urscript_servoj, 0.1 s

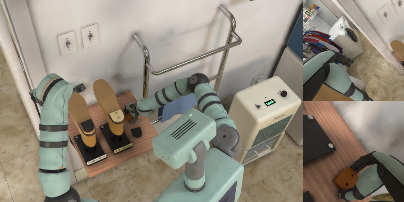R joints 89 55 -112 86 -151 43 -96, 613 -254 12, 1 0 -100, 99 -11 1, 51, tips 13 6 104, 17 70 106, 3 70 105. L joints 150 65 -85 67 148 -126 80, 488 213 652, 0 0 -100, -100 0 0, 81, tips 13 10 103, 18 -89 104, 3 -90 105. Torso joints 203. Base. Camera -166 504 1559, 40 -46 -79, -73 -69 4
servoj([1.5523, 0.9520, -1.9479, 1.4962, -2.6287, 0.7576, -1.6689]) # right
rq_move(94) # right
set_thumb([0.013, 0.006, 0.104]) # right
set_index([0.017, 0.070, 0.106]) # right
set_middle([0.003, 0.070, 0.105]) # right
servoj([2.6241, 1.1265, -1.4884, 1.1635, 2.5809, -2.2050, 1.3984]) # left
rq_move(0) # left
set_thumb([0.013, 0.010, 0.103]) # left
set_index([0.018, -0.089, 0.104]) # left
set_middle([0.003, -0.090, 0.105]) # left
set_torso([0.203])
set_base([0.000, 0.000, 0.0000])

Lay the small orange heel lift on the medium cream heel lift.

servoj([1.5497, 0.9512, -1.9473, 1.4920, -2.6300, 0.7546, -1.6682]) # right
rq_move(148) # right
set_thumb([0.014, 0.024, 0.103]) # right
set_index([0.017, 0.060, 0.104]) # right
set_middle([0.004, 0.065, 0.104]) # right
servoj([2.6237, 1.1257, -1.4882, 1.1621, 2.5804, -2.2048, 1.3976]) # left
